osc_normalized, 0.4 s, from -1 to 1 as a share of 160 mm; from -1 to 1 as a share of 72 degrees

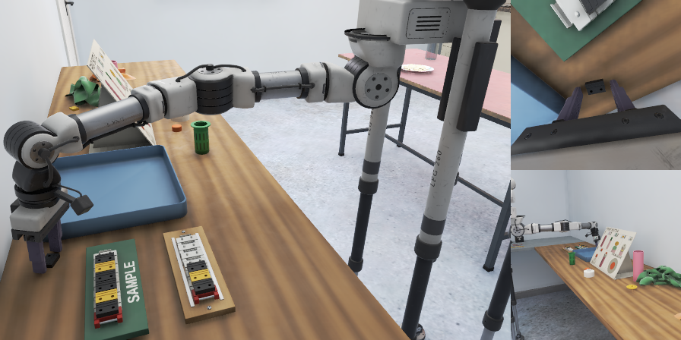R 935 178 16, 10 -3 -99, 25 97 0, 51. Base. Camera 696 867 501, -19 -87 -44, -98 21 0

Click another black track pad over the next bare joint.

[-0.002, 0.000, -0.005, 0.000, 0.000, 0.000, 0.79, 0.000, 0.000, 0.000]
